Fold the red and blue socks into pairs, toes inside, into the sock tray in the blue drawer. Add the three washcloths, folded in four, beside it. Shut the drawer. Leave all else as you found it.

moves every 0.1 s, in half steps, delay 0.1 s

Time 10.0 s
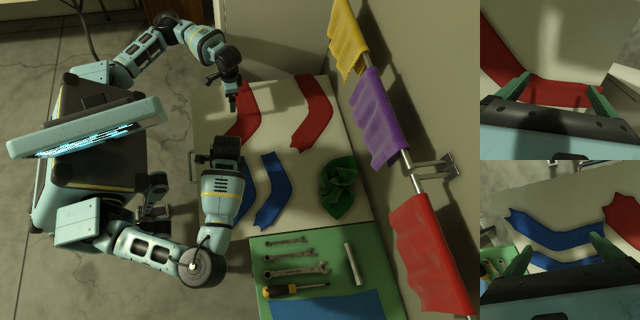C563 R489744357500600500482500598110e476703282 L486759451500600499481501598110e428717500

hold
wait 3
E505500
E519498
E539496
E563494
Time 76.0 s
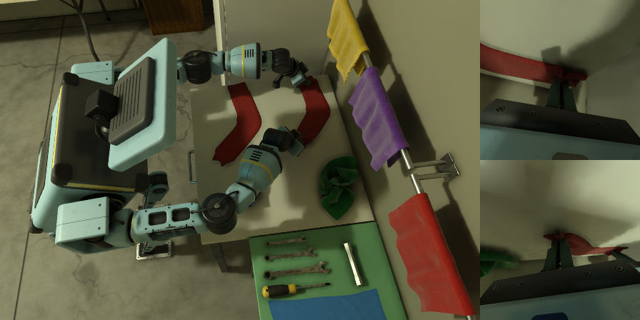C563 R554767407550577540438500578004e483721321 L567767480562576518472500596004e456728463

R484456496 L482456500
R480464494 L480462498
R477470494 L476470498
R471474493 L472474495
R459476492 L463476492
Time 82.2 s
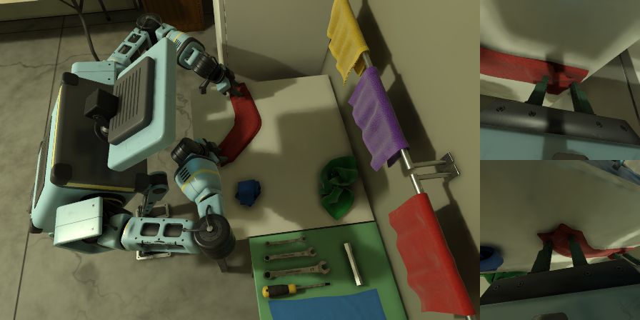C563 R481768392548580536440500580033e482709302 L494768469557581515475500597044e406729512

hold
R500500500
hold
hold
hold
R500492500496504504503 L500490502500500504500
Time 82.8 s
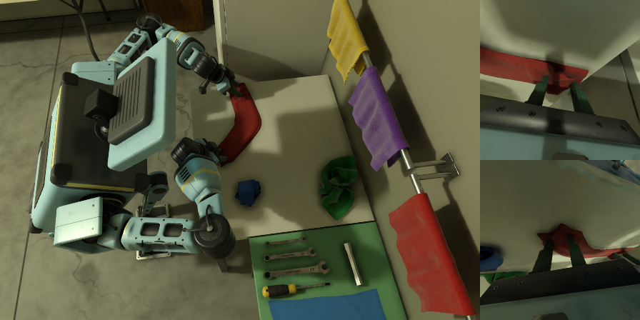C563 R480768392548580536440500580030e482709302 L494768469557581515475500597044e406729512

R500482500493510507500 L500480504497498510490
R498474498491518511497 L499472506497498514490
R496476496490522515500 L499472506496498516496
R498478498492526517500 L500478504496498516500e515480495
R498486496494530516500 L500486504496498516500
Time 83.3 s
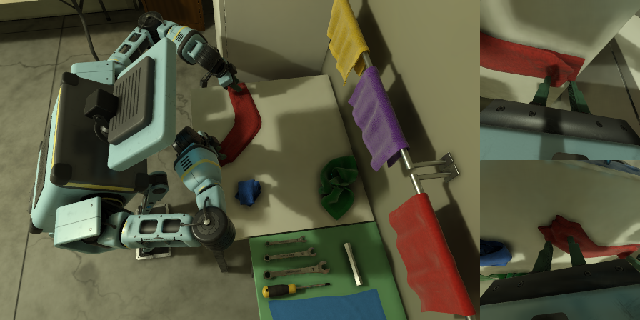C563 R480763391544587524452500587030e482705306 L494762470548587513473500596036e408727511

R498490496495532514500 L500490504496498516500
R498492496497532514500 L500492502495498514500
R498492498496530516503 L498492500495500514500
R498494498496530516500 L498494500497500514500
R498496498497532514500e498494518 L500496500497498514500
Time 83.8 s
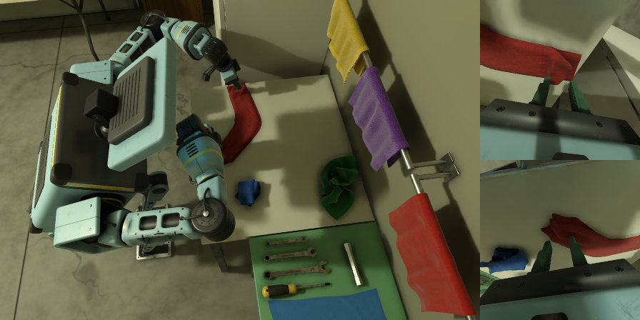C563 R479760391537592511476498597033e481703311 L494760471536593510472500596036e412724510

R498498498497532514500 L500498502496498516496
R498498496497532514500 L498498502497500514500
R496502498499530514500 L498500500497500514500
R496500498503530514500 L500498502497500514500
R498502498505532515500 L500498502495500514500
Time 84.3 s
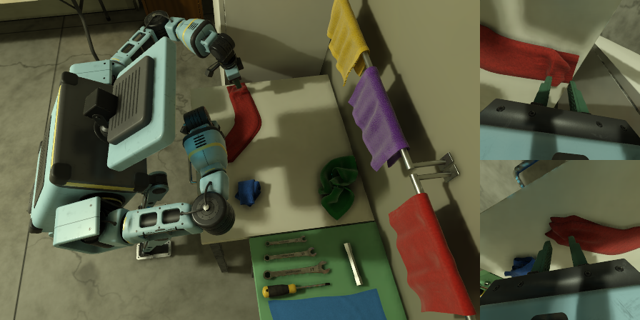C563 R479760390524597498508500600033e481703315 L493759471522597507472500596032e417722508

R498502496505532515500 L500500502495500514500
R498502498505530513500 L500502502497500514500
R500500498505530513500 L500502504497500514500
R498500496505532515500e501504494 L500500504497500514500
R498502496505532515500 L500500504497500514500
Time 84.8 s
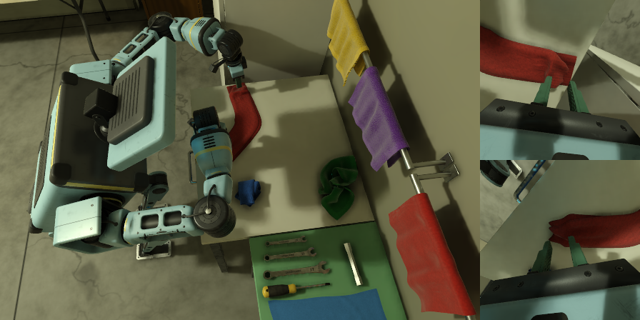C563 R478760389511599498537498593033e482705314 L493759471510599503472500596032e421722505

R500502496505530513500 L500500502497500514500
R500502498503524510500 L500498502497498512500
R500502498501516508500 L500500504499500508500
R498502500502508504500 L500500502500500504500
R500500500
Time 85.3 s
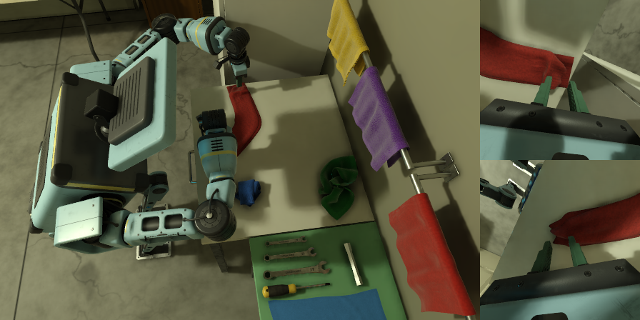C563 R478760388501600499556500583033e482707312 L493759472500600500472500596032e424722503

hold
hold
R508494485500496500500 L497498486500504500503
R515486467500490500500 L495496467500510500500
R525478448500484500500 L495494447500514500500e511492491
R532474439500480500500 L492492435500516498500
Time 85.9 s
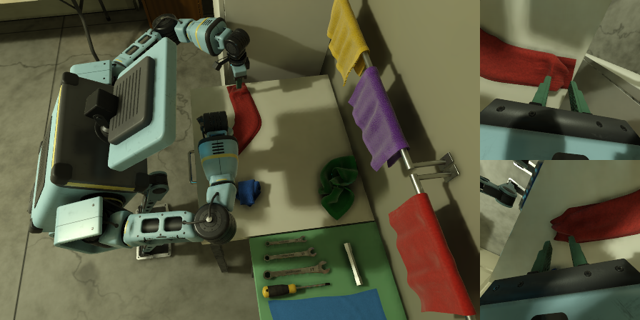C563 R479759386500600500555500583033e482707308 L493759470500600500473500596035e426722502

R535474433498478500500 L491490429500520498500
R535476433498478500500 L489494429500520500500
R532478437500480500500 L491496429500520502500
R532482439500480502500 L491496429500520500500
R530486439498478502500e487500448 L489496427500520500500e526494476
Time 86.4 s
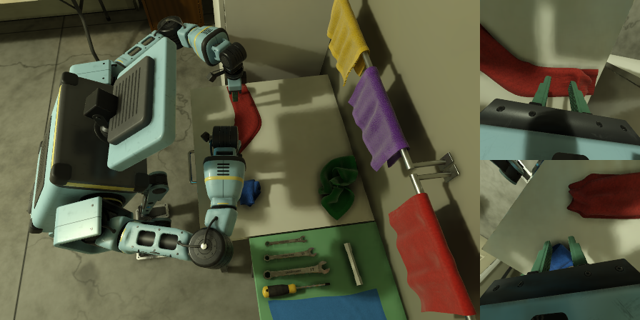C563 R488752368501600500537500593033e480706292 L490757451500600500492500600035e432720497

R530490441498478500500e485498452 L487500426498520500500e527492474
R530494441500482500500e485504452 L487502424498522500500
R530496439500484500500e483508450 L488502422500526500500
R530496439500484500500e482508454 L488502418500528500500
R528496438498484500500e482506458 L486506416500528500500
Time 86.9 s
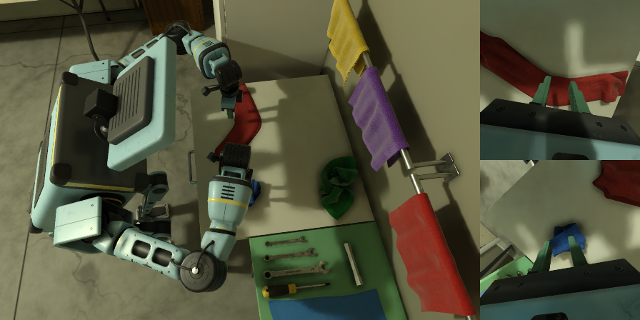C563 R497750352500600500519500598033e476707279 L487757430501600500512500599035e440719489

R528496442498484500500 L486506418500526500500
R525498446500484500500 L484508420500528500500
R523498452500484500500 L485510426500528500500
R520498460500484500500 L487510432500526500500
R515498471500486500500 L490512443500524502500
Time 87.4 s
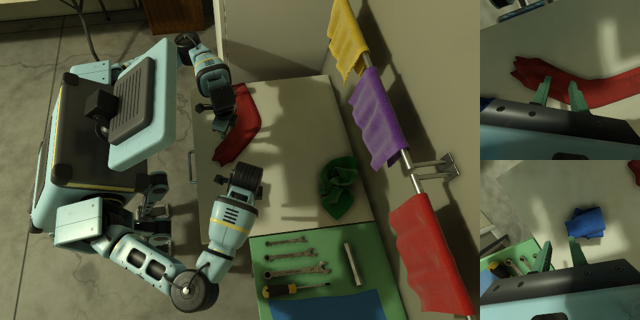C563 R504749337500600500504500600033e472710268 L483759409501600501538499593035e449720476

R512500479500488500500 L491514451498522502500
R509500487498490500500 L492516459498516500500
R507500491498494500500 L493520465500512500500
R507500493500496500500 L493524469500510500500
R505500492500496500500 L495526473500508500500e508506481
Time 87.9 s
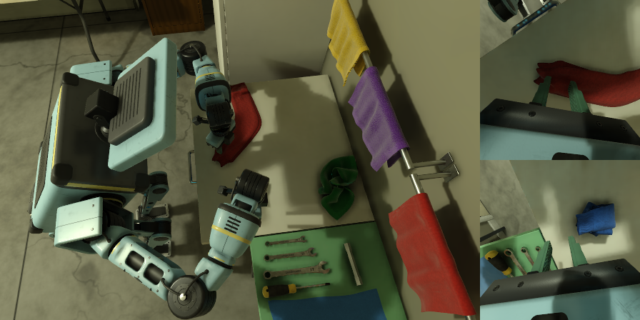C563 R507749331500600499493501600033e470711266 L481763396500600500553500585035e454722467

R502500496500496500500 L496522481500506500500
L499516490500506500500
R500500500500498500500 L498510496
hold
R500500500
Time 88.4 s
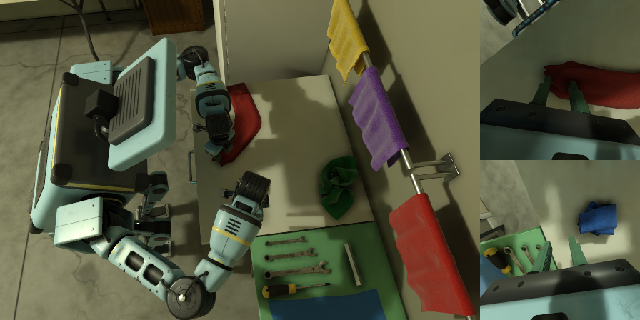C563 R507749330500600499490501600033e470711265 L480768391500600500558500581035e456724464

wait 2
L500502500
L500504500
L500506500
L502506500
L500506500
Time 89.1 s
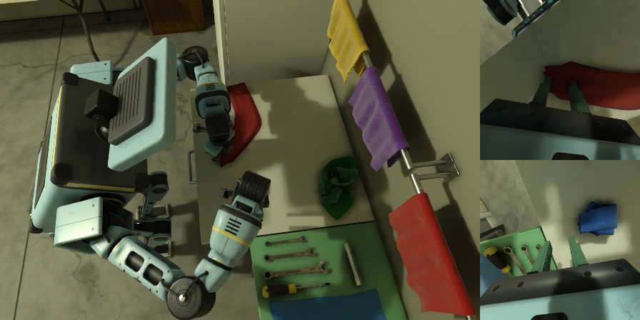C563 R507749330500600499490501600033e470711265 L480769391500600500558500581035e456724464

L500506500
L500508500
L500508500
L500508500
L500508500
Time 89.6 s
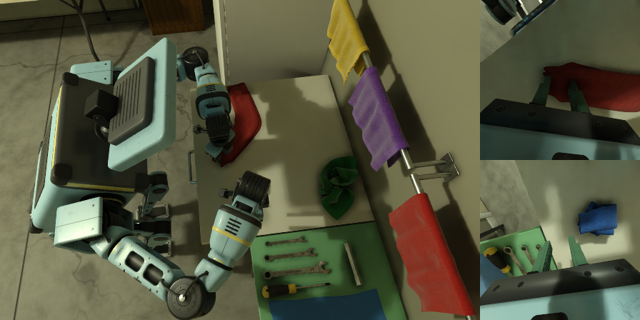C563 R507749330500600499490501600033e470711265 L480770391500600500558499581035e456725464

hold
L500506500500500500493
L502506502
L504508504498500500490
L503508506
L503506506500500502491
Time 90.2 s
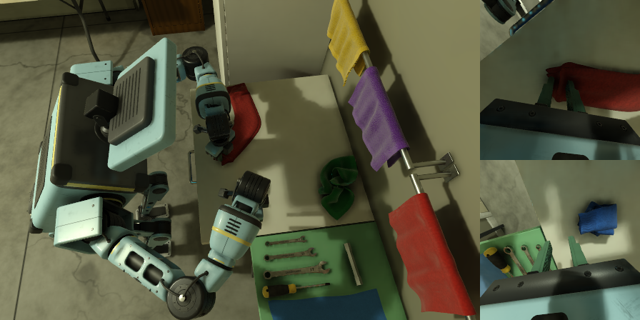C563 R507749330500600499490501600033e470711265 L480770392501600500558500581024e455725464

L503506506
L504508504500500500495
L503506506500500500500
L503506506500500500495
L505508507500500500495
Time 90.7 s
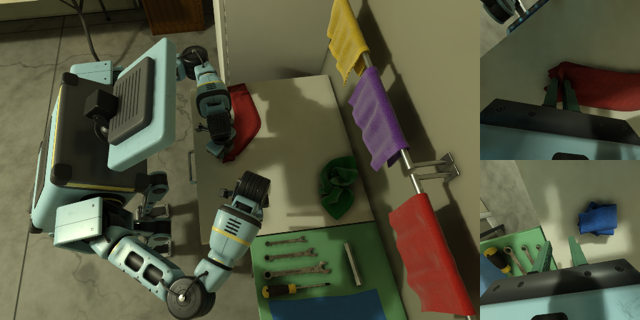C563 R507749330500600499490501600033e470711265 L481770393501600500558500581011e455726465

L505508507
L505506507
hold
hold
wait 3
L502496502498500502500
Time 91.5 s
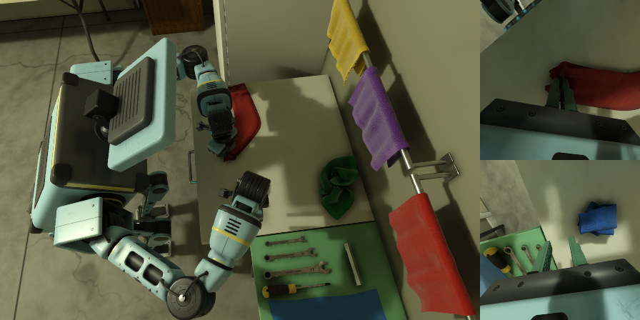C563 R507749330500600499490501600033e470711265 L482770394501600500558500581005e455726466

L502488504498498504500
L505476509495496506500
L507468511491496507500
R500500500 L509464513491496507500
L509466515491496507500
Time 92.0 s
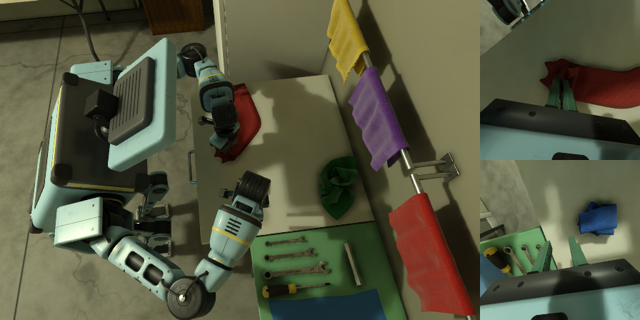C563 R507749330500600499490501600033e470711265 L483765396496600495556506582004e454725468

L510468519491496507500
L512472521491494505500
L514474523491494505500
L515476528491494505500
L514482523493494505500
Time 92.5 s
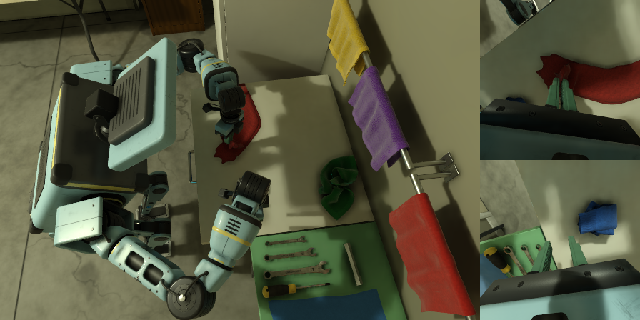C563 R507749330500600499490501600033e470711265 L486757402491599487552516584004e452723472

L510488517496496504500
hold
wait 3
L500500500
hold
hold
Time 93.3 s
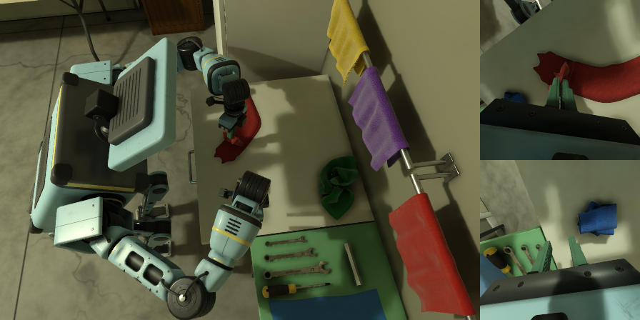C563 R507749330500600499490501600033e470711265 L488754405490598484550519585004e451723474

L503494506498498502500
L507488513496494502500
L512484521492492503500
L513484527492490503500
L515486530491490505500
L515490530489490505500
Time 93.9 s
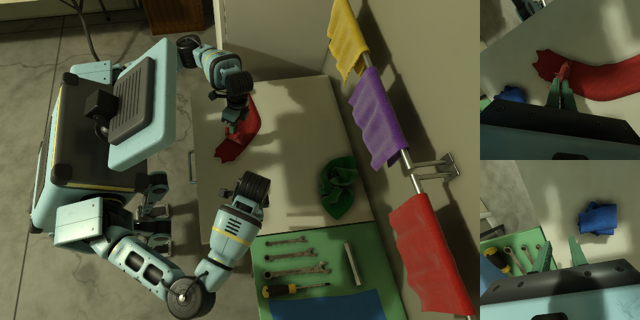C563 R507749330500600499490501600033e470711265 L490751409489597478545524586004e449722477

L517498530489490505500
L517504530490490503500
L517510528490488503500e486506521
L515516528489488505500
L515520528491488505500
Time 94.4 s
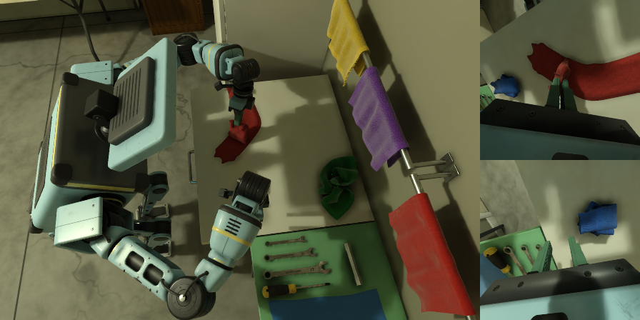C563 R507749330500600499490501600033e470711265 L495751417488594468535534587004e446724482

L516522526492488503500
L514524523492490501500
L510526521494492501500
L510528519494492501500
L510530517494494501500
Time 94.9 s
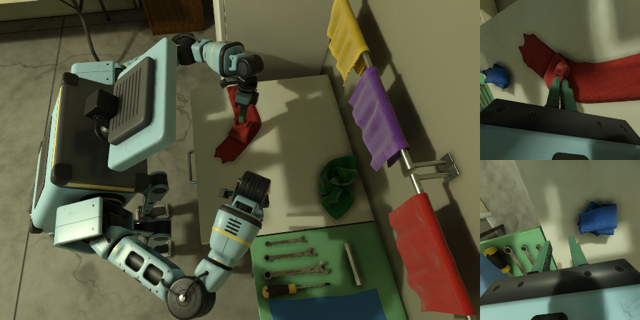C563 R507749330500600499490501600033e470711265 L498757424488591460525542587004e443729486

L508534517494494501500
L507534515496494502500
L505528511496494502500
L503520506
L502512502
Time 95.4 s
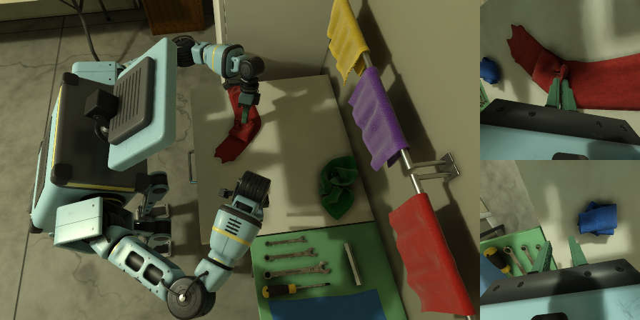C563 R507749330500600499490501600033e470711265 L500766428489588454520547586004e440734488

hold
hold
hold
L499498506500498500509
L501498510500498500517
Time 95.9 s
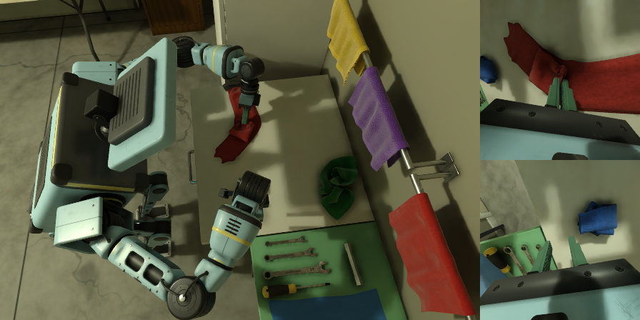C563 R507749330500600499490501600033e470711265 L501767428490588454519547586004e440735489

L503498512500500500500
L503498512
hold
hold
L500500500
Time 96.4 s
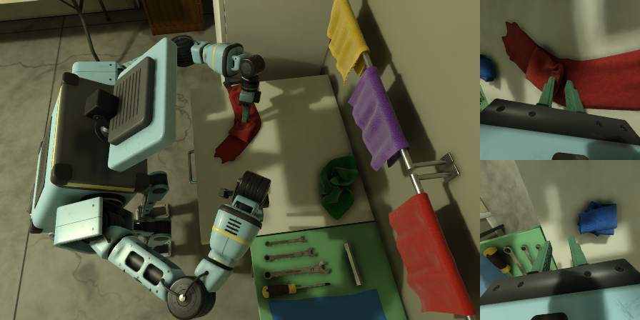C563 R507749330500600499490501600033e470711265 L501767431490588454519547586021e439735489

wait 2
L503492506
L505484513
L504478517
L503474514500500500509
L501474508502502498500
L498476500506504499500
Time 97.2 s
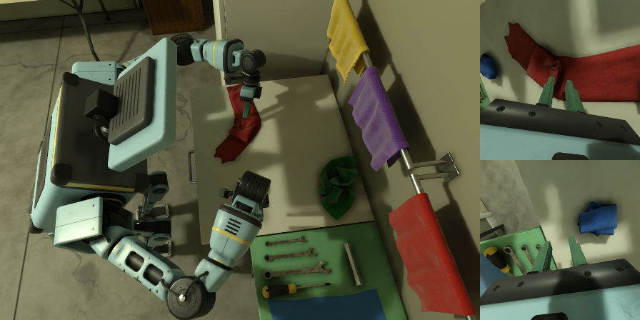C563 R507749330500600499490501600033e470711265 L502763433490588454519547586022e439733490

L491480487512510497500
L487482471517514494500e513472487
L480484456519516492500
L475486443521516494500
L472490439521516494500
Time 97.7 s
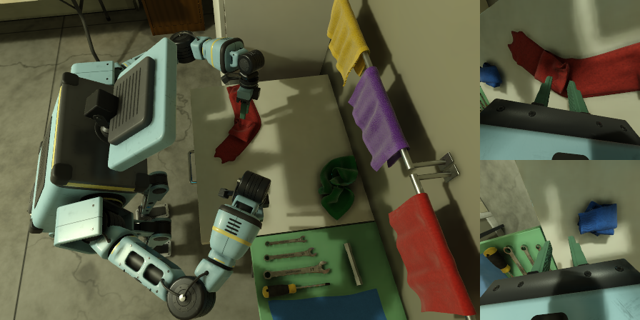C563 R507749330500600499490501600033e470711265 L499757428490593465529536589030e442727487

L472492439519514494500
L473496443517514494500
L475500449515514493500
L475504451513514493500
L475506451511512493500
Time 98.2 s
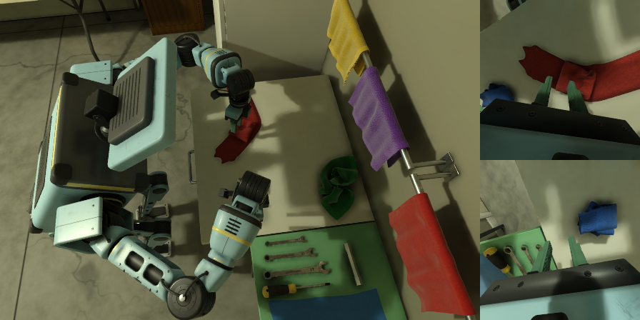C563 R507749330500600499490501600033e470711265 L492755413492598483543518588030e448723478

L475510451511512493500
L472512453511512493500e517488468
L472516453511512493500
L472518455511512493500
L477516464509510495500
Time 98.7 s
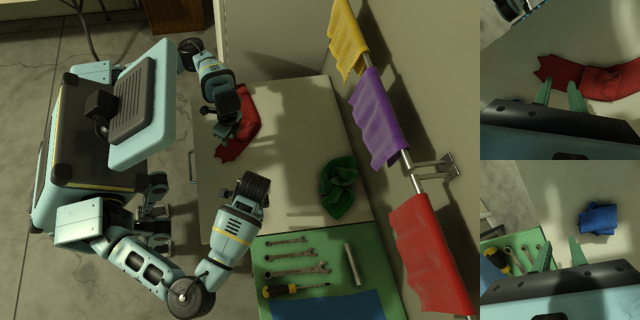C563 R507749330500600499490501600033e470711265 L485758400498600495554506584030e453721470

L484512476506506497500
L491506487
hold
hold
hold
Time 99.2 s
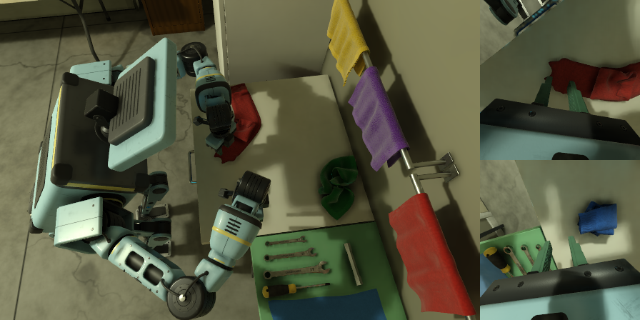C563 R507749330500600499490501600033e470711265 L481761394500600500558500582030e455721465

L500506500
L500512500500502500500
L500518500
L500522500
L498524500
L498524500
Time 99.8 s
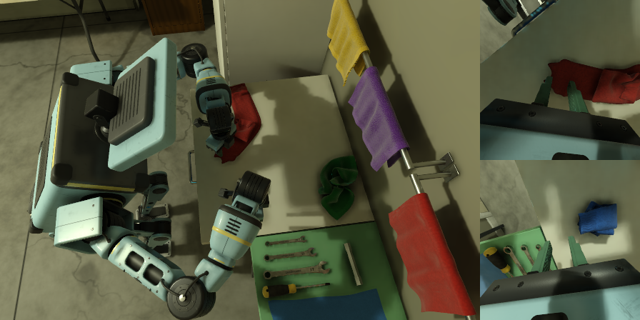C563 R507749330500600499490501600033e470711265 L481764394500600500558500581030e455723466

L498518500
L500512500
L500506500500500502500
hold
hold
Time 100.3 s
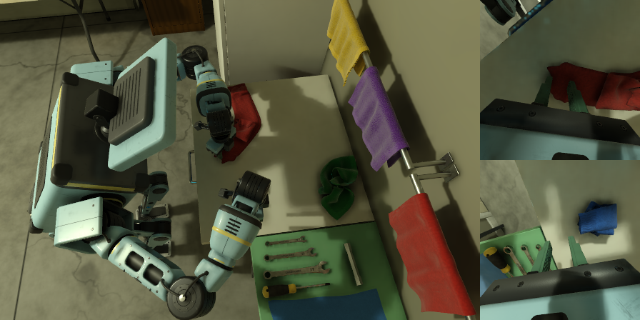C563 R507749330500600499490501600033e470711265 L481769394500600500558500581030e455726466

L500502500
L500504500
L500506500
L500506500
L500506500
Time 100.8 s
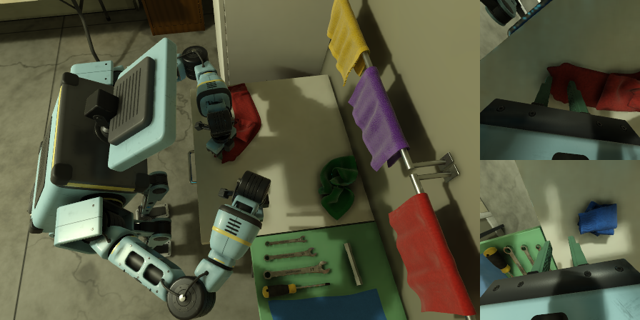C563 R507749330500600499490501600033e470711265 L481769394499600500558501581030e455726466

L500506500
L500508500
L500508500
L500508500500500500497
L500508500500500500496
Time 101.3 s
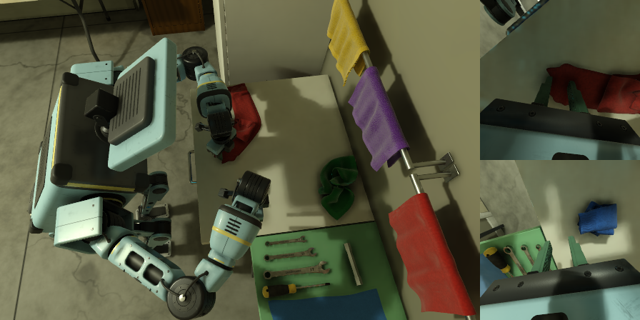C563 R507749330500600499490501600033e470711265 L481771394500600500558500581030e455727466

L500508502500500500497
hold
L502506504500500502495
hold
L503506506500500500496
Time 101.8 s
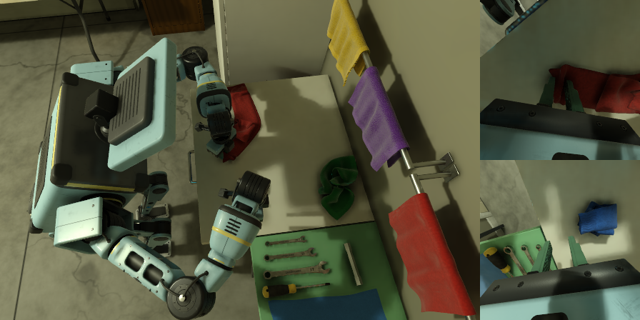C563 R507749330500600499490501600033e470711265 L481771394500600500558500581020e455727466

L503506506
L503506506500500500495
L503506506
L503508506500500502495
L505506507500500502495
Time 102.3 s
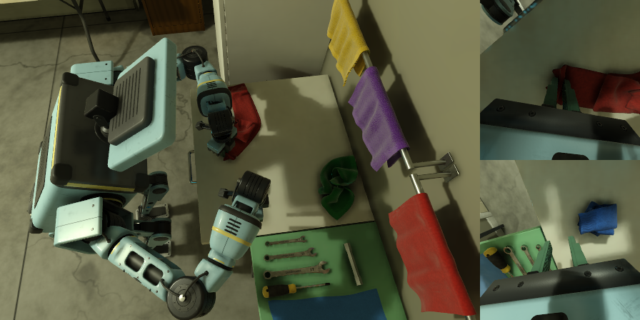C563 R507749330500600499490501600033e470711265 L482771395500600500559500581011e454727467

L505506507
hold
hold
L502508502
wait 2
L502496502
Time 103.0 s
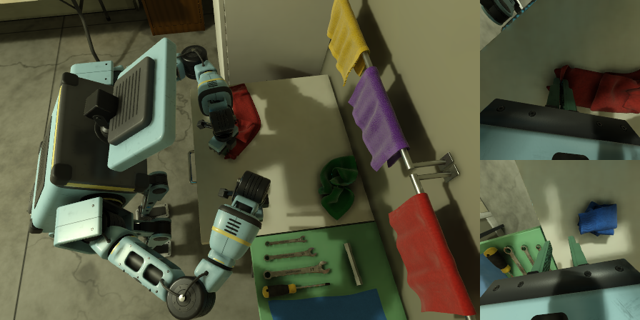C563 R507749330500600499490501600033e470711265 L482771396500600499559501581004e454727468

L502488504498498502500
L503476508494496503500
L505466511493496505500
L509462513493496505500
L509466513491496505500
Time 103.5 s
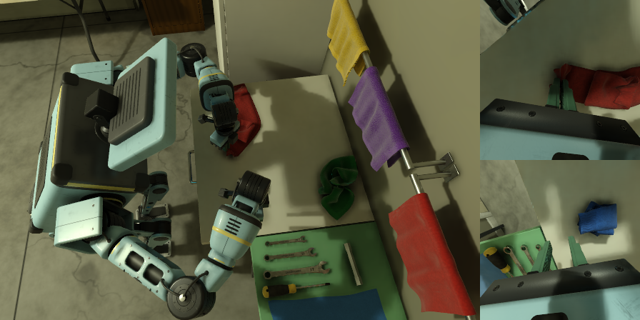C563 R507749330500600499490501600033e470711265 L483765398497600496557505582004e453726469

L510468517491496505500
L514468519491496505500
L516470522491496507500
L516474524491494507500
L516478526491494505500
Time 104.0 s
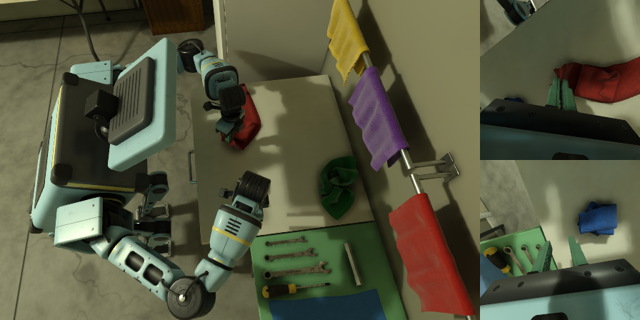C563 R507749330500600499490501600033e470711265 L487756403491599487553515583004e452724473

L517480528489492505500
L519482528489490507500
L519484530489490507500
L519488530487490507500
L519494530487490505500
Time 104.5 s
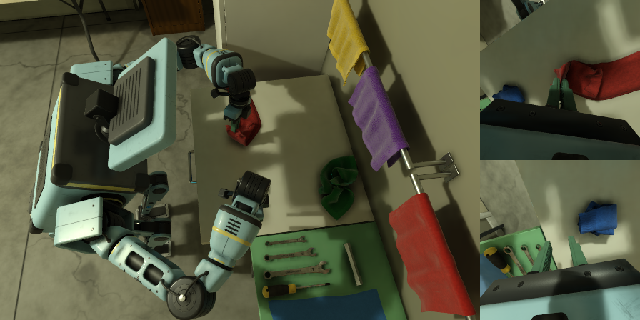C563 R507749330500600499490501600033e470711265 L492751411488596477545527585004e449723477

L519502530489490505500
L521510530491490505500
L519516530489490505500e488510517
L517520530490490503500
L515522528490490503500
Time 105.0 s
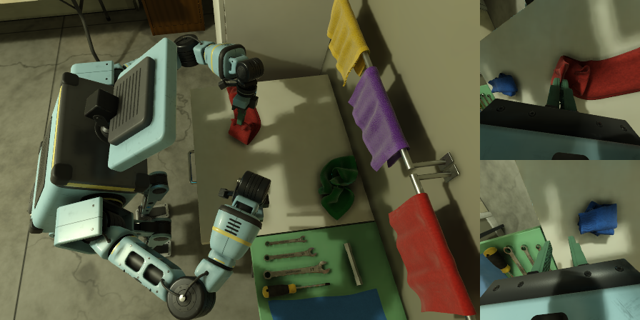C563 R507749330500600499490501600033e470711265 L497753418486593467536536586004e446726481

L516524524492490503500
L514526521492492503500
L512530519492494503500
L510532519492494503500
L510532517492494503500
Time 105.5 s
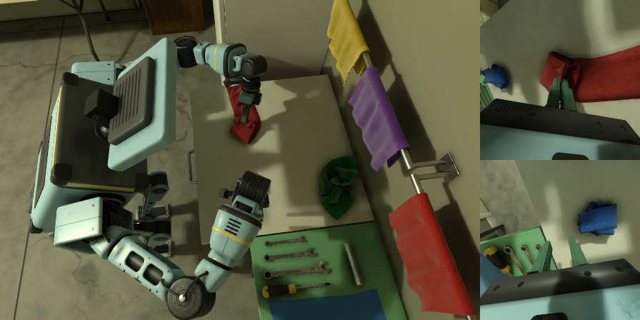C563 R507749330500600499490501600033e470711265 L500759425486589458528545585004e443731485

L509526513494496501500
L505520509496496502500
L502510504498498500500
hold
hold
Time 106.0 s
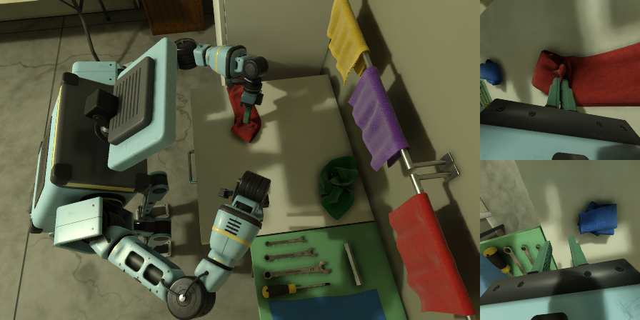C563 R507749330500600499490501600033e470711265 L502766428486587453524549583004e442735486

hold
L500506500
L502510502500500500510
L503508508
L504502517500500500515
L506498521
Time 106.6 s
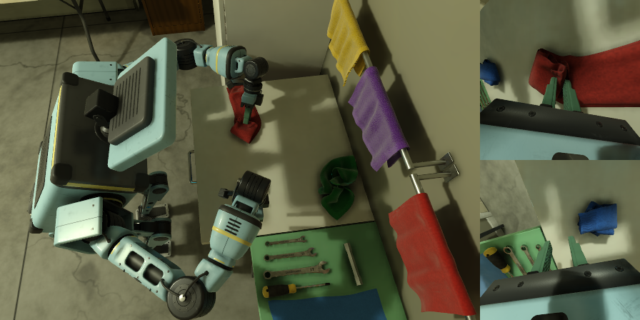C563 R507749330500600499490501600033e470711265 L503767429486587453524549583020e442736486

L506498523
L506500521
L505500515
hold
L500500502
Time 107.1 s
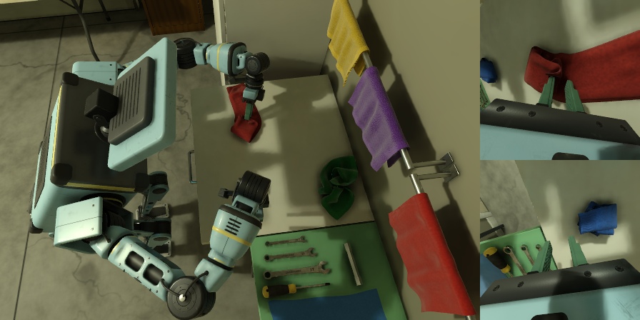C563 R507749330500600499490501600033e470711265 L504767434486587453525549583021e441735487

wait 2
L504494502
L506486505
L505478509
L503474512500500500510
L502474518504496500500e495478508
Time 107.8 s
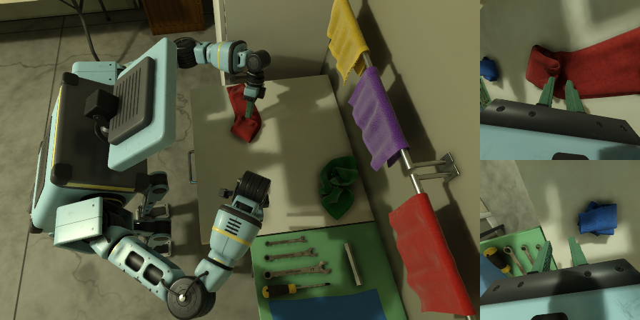C563 R507749330500600499490501600033e470711265 L505764435486587453525549583021e442734487

L500478522508490499500
L493484527514484499500
L489486535518482498500
L484488541520480498500
L480488542520478498500
